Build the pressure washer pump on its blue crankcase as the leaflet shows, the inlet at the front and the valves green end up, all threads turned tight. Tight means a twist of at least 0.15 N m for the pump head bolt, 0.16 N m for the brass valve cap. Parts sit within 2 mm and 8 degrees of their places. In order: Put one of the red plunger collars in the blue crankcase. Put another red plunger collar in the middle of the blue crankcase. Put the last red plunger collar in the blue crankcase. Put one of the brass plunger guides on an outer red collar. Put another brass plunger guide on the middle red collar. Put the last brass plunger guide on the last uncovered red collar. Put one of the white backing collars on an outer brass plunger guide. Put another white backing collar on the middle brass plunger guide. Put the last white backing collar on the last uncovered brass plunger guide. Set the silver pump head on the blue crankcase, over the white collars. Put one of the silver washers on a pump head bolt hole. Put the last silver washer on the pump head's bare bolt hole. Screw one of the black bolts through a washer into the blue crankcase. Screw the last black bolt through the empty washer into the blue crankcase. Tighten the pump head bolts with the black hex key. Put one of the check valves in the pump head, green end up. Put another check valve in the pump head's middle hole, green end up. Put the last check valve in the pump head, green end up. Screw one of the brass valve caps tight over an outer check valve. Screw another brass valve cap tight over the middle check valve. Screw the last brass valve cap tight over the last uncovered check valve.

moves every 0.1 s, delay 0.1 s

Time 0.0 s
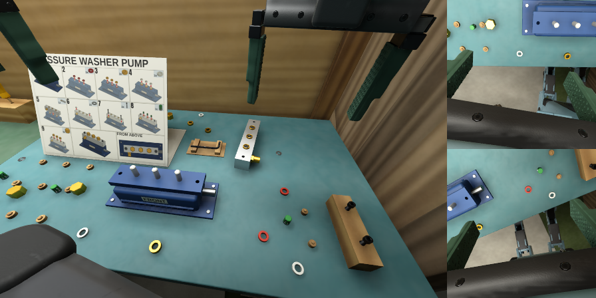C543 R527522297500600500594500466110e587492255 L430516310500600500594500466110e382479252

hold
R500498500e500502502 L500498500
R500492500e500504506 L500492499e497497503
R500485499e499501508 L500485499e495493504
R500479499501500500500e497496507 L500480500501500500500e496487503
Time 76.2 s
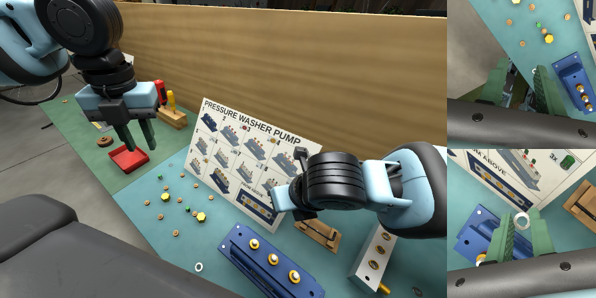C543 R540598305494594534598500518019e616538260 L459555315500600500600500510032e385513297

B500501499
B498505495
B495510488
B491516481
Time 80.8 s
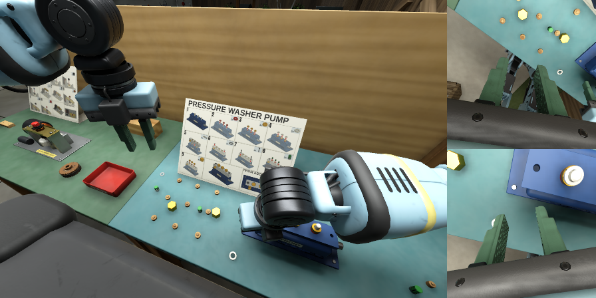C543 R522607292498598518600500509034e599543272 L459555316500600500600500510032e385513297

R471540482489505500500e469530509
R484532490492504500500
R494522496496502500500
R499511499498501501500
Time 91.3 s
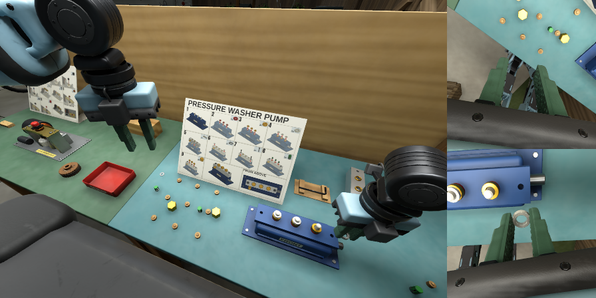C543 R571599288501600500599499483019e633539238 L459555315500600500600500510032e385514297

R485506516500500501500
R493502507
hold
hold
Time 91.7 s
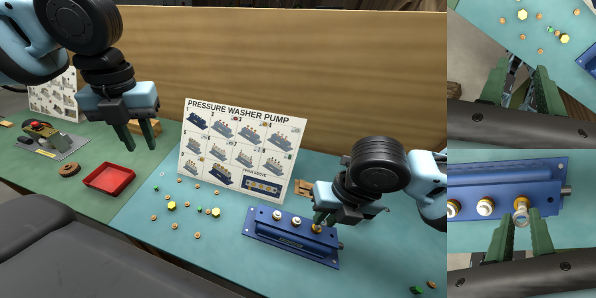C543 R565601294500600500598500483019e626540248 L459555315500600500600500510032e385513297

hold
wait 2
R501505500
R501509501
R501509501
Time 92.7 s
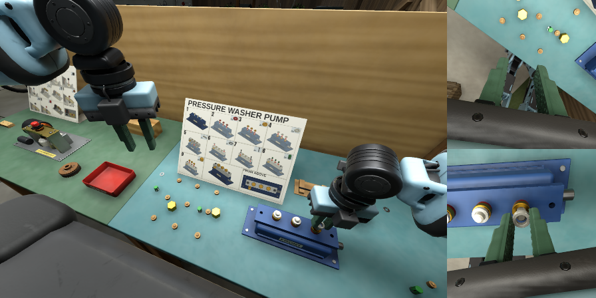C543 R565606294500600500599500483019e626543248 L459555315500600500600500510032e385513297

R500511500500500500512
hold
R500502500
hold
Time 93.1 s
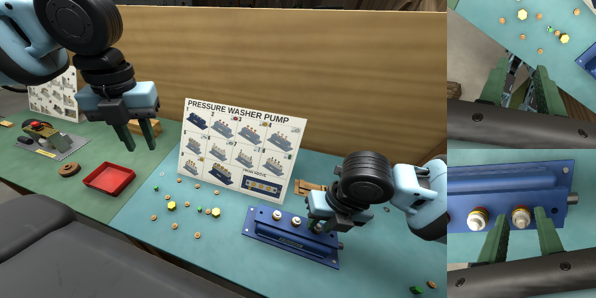C543 R565609294500600500599500483031e626545248 L459555315500600500600500510032e385513297

hold
hold
R500492500
R501483500500499500500
R506478504500494500500
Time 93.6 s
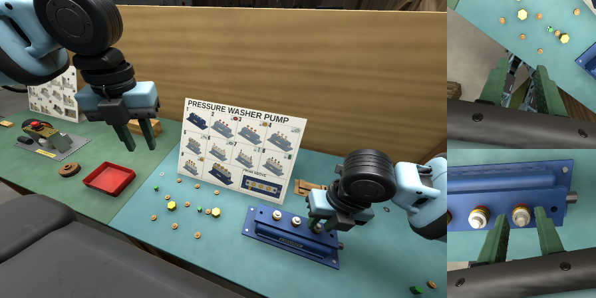C543 R565607294500600500599500483031e626544248 L459555315500600500600500510032e385513297

R513479509500486500539
R523487516500474499500e504490494
R530496521500464500500e504494494
R532501522500460500500e503499495
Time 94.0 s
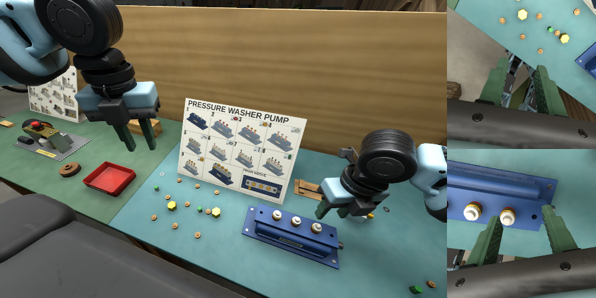C543 R573600300500600500599500513055e628540247 L459555316500600500600500510032e385514297

R531504521500459500500e502502497
R530504522501457500500e501502499
R531506521500457499500e500503501
R531506521500456499500e499503502
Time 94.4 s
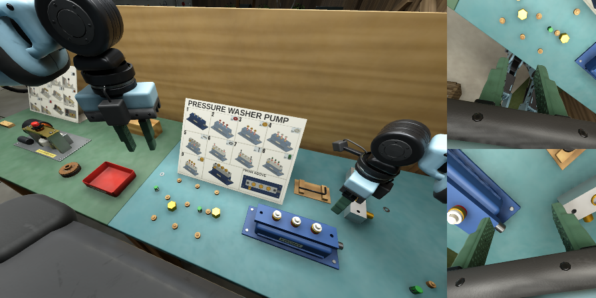C543 R587602309499600500572500569070e629540245 L459555315500600500600500510032e385513297

R530506521501456500500e498503503
R530507521501457500500e497503504
R529506520501458499500e495503506
R529506520501458499500e494504508
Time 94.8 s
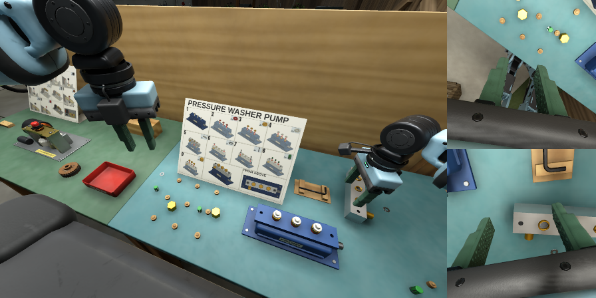C543 R599604317499600500522500597070e628542246 L459554315500600500600500510032e385513297

R529506520501459500500e493504510
R529508520500459500500e491505512
R529508520501458499500e489505513
R525512518501459499500e488507513
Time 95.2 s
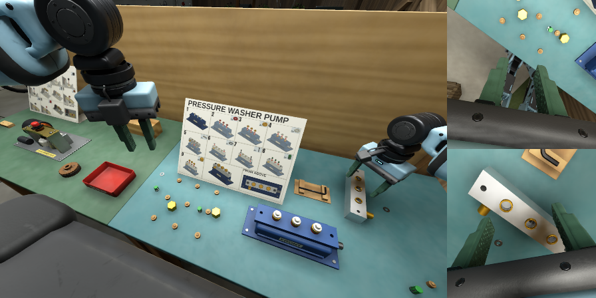C543 R613608327499600499453500588070e624544251 L459555315500600500600500510032e385513297

R521516515501462500500e488508513
R514518509500471500500
R507512505501481499500
R502507502501490499500
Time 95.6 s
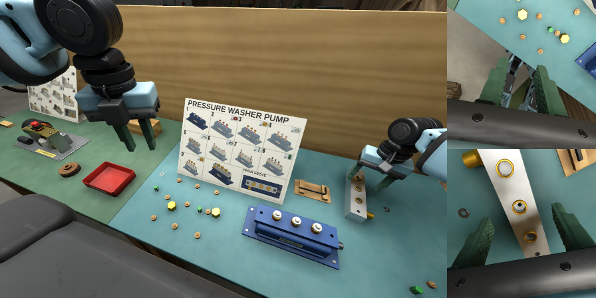C543 R621614332499600499416500555070e619547256 L459555315500600500600500510032e385513297

hold
R500500500500499500500
R500500500
hold
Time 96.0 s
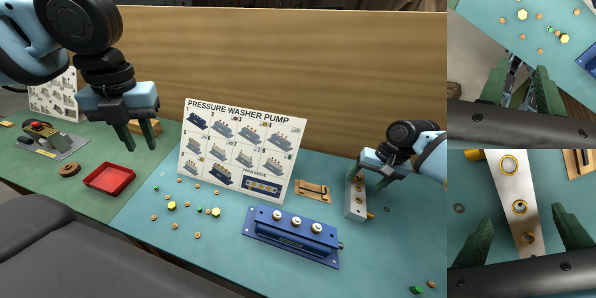C543 R622615333500600500413500549070e619548257 L459555315500600500600500510032e385513297

R500503499
R500508498
R500515498
R500520499
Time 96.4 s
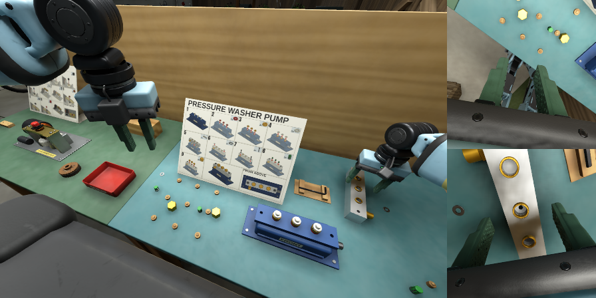C543 R622618332500600500413500550070e619549256 L459555315500600500600500510032e385513297

R499521499
R499518500
R500512500
R500505500
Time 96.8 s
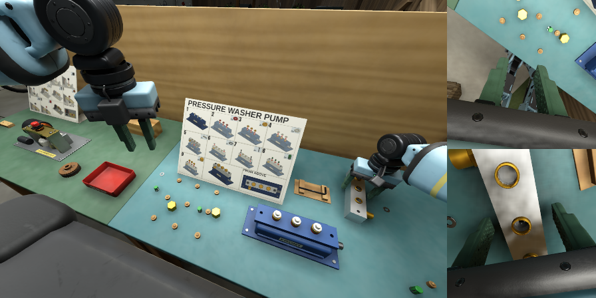C543 R621626332500600500413500550070e618554257 L459555315500600500600500510032e385513297

hold
R500500500500500500461
hold
hold
hold
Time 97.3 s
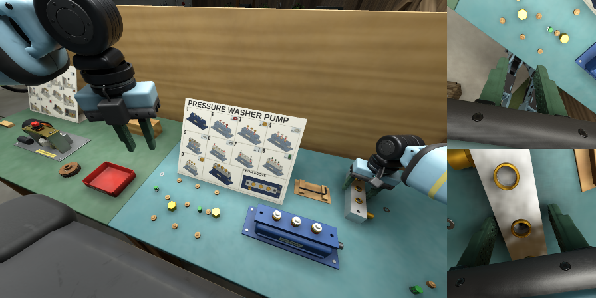C543 R622627332500600500413500549062e617554257 L459555315500600500600500510032e385513297

hold
hold
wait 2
R500492500500501500500
R498484499500503500500
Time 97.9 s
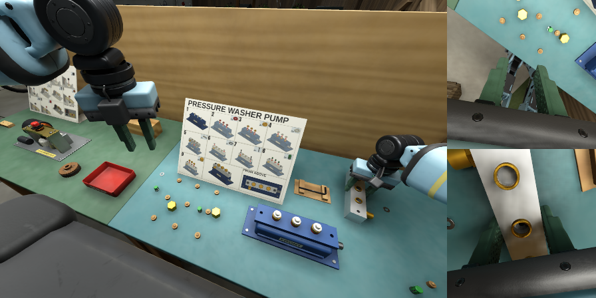C543 R622627332500600500413500549044e617554257 L459555315500600500600500510032e385513297

R491473499500507502500
R483469496498512503500
R477470494497516503500e503485499
R474475494497517503500e503487499
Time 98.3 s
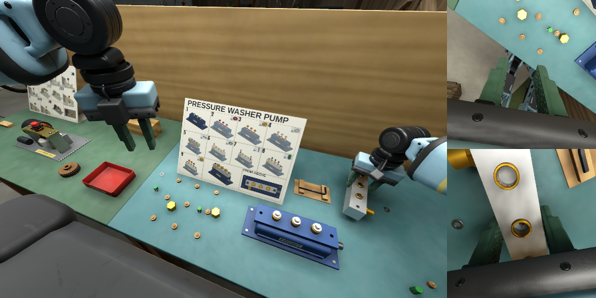C543 R618619331499600498419500559044e619550256 L459554315500600500600500510032e385513297

R472481494497517503500e502491499
R471485493497517504500e502494499
R471484493498517503500e502494498
R471485493498518503500e502495498
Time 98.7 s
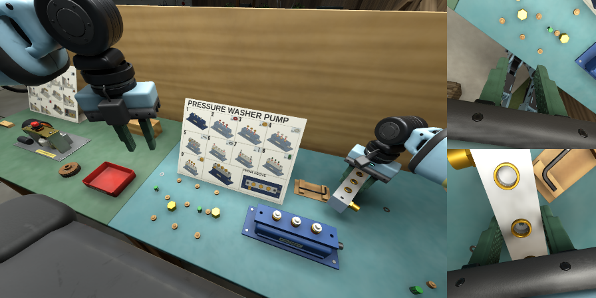C543 R607612328494600495435500576044e620546255 L459555315500600500600500510032e385513297

R471486493499518502500e503495498
R471486493499517501500e503494498
R471485494499517501500e501493499
R471485494500518501500e500493500
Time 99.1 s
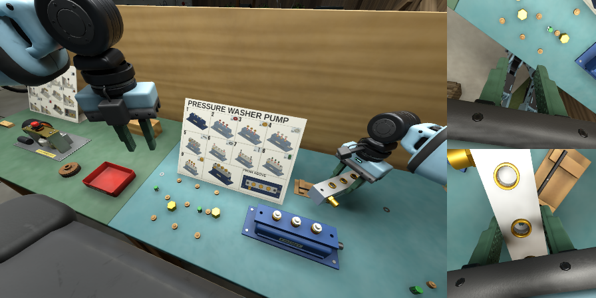C543 R593606325489599495462500593044e621544254 L459555315500600500600500510032e385513297

R470486493500518500500e500493500
R470487492500517499500e499493502
R471489491500517498500e497493503
R471489490500517497500e495492505
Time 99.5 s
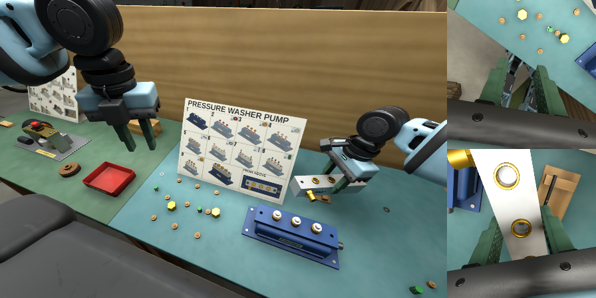C543 R580601322489599499489500599044e621542254 L459555315500600500600500510032e385513297

R471490489500517496500e493492507
R471493488499517496500e491493510
R472492489499516496500e490492510
R475493490499515496500e488493511
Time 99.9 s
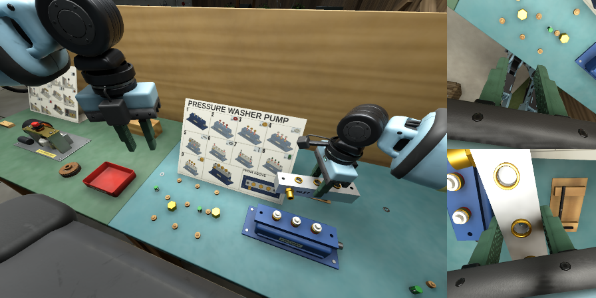C543 R567598318495600501516500599044e618539257 L459555315500600500600500510032e385513297

R481493492499511497500e491494508
R488496495499506498500e494496505
R495497498500503499500e498498502
Re500498500
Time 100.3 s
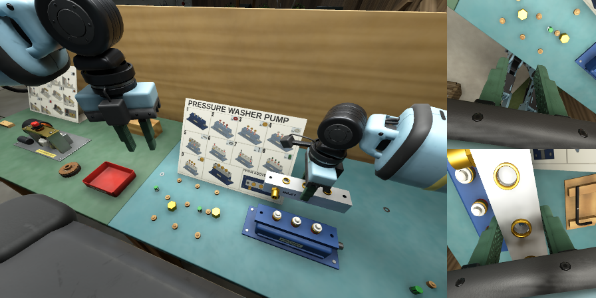C543 R559597314500600500533500594044e614537261 L459555315500600500600500510032e385513297

hold
hold
R498497495
R496497488
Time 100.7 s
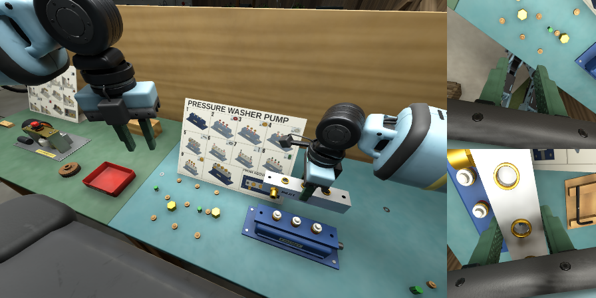C543 R558596314500600500534500594044e614537261 L459555315500600500600500510032e385513297

R493497479
R490497471
R490497471e507497493
R492498476e505496495
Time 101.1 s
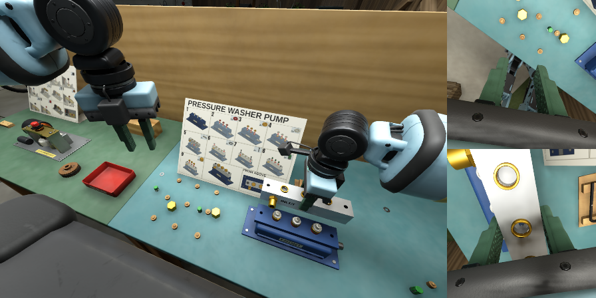C543 R555596306500600501534499594044e617537259 L459555315500600500600500510032e385513297

R495501486e503499497
R498504494e501502499
R499504499e500502500
R500504499e500503500
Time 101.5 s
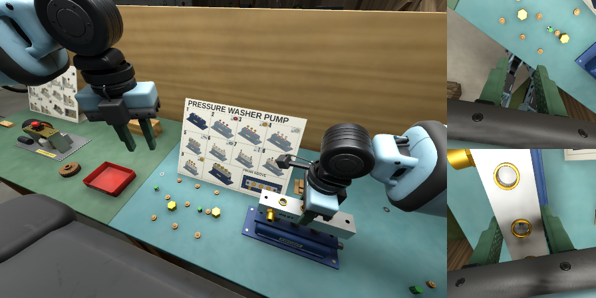C543 R553598299500600500534500594044e618537258 L459555315500600500600500510032e385513297

R500504499e500503500
R500505500e500502500
R499505500e500503501
R499504500e500503501
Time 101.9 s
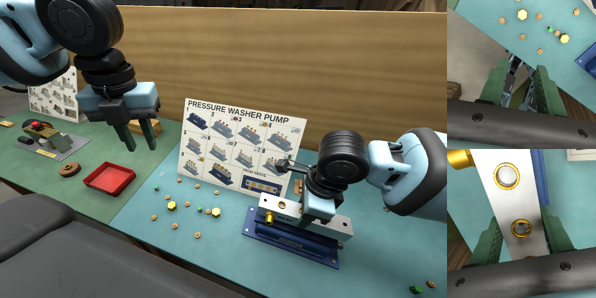C543 R553602299500600500534500594044e618539258 L459555316500600500600500510032e385513297

R500504500e500502500
R500503500e499501500
R500504499e500502500
R500506499e500504500
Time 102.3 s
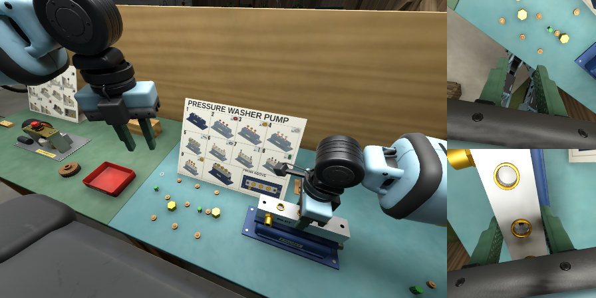C543 R553604299500600501534500594044e618540258 L459555315500600500600500510032e385513297

R500509499e498504502
R500504501e498500501
R500500500e499500501
R500498500e500499500
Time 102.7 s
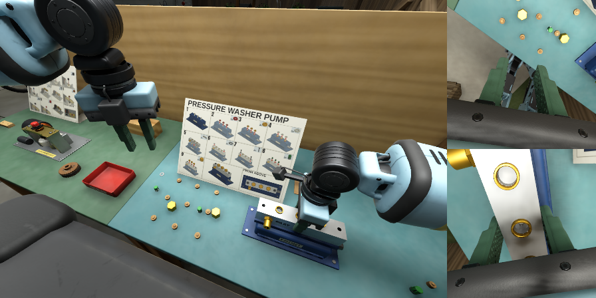C543 R553608298500600500534500594044e618542258 L459555315500600500600500510032e385513297

Re499499501
hold
R500501500500500500518
hold
